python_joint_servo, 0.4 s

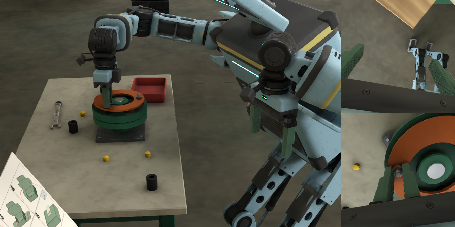R joints 131 38 -93 91 99 -95 88, 551 -206 134, 0 -1 -100, -57 -82 0, 16. L joints 154 78 -90 118 -66 115 -134, 361 393 250, 0 0 -100, 0 -100 0, 110. Torso joints 376. Base. Camera 993 1224 817, -38 -82 -44, -90 43 -2
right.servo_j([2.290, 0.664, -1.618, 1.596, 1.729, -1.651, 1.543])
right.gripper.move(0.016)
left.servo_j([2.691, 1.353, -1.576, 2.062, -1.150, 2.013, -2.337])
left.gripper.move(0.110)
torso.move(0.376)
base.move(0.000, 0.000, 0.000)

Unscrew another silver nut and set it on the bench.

right.servo_j([2.252, 0.663, -1.574, 1.591, 1.707, -1.677, 0.634])
right.gripper.move(0.008)
left.servo_j([2.686, 1.355, -1.580, 2.065, -1.154, 2.009, -2.338])
torso.move(0.378)
